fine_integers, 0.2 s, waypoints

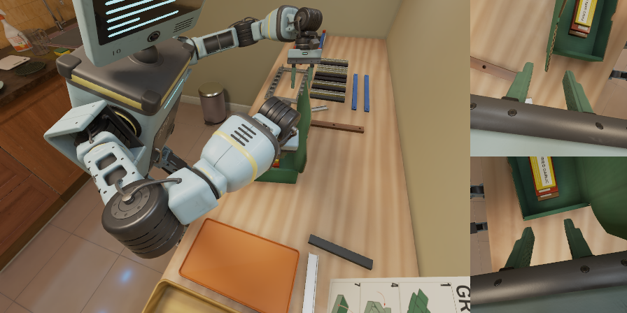R 502 -140 186, -1 37 -93, 100 3 0, 44. L 578 183 220, 2 -42 -91, -100 -3 0, 44. Base. Camera 503 -587 677, -17 64 -75, 98 18 -7
50198,-14031,18599,-19747,-20432,-3818,4399,57850,18297,22029,20148,-19486,4518,4384,0,0,0

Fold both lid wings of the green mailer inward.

51606,-18211,20436,-18816,-19463,-5162,4399,57879,18313,22062,20150,-19489,4508,4384,-67,31,1
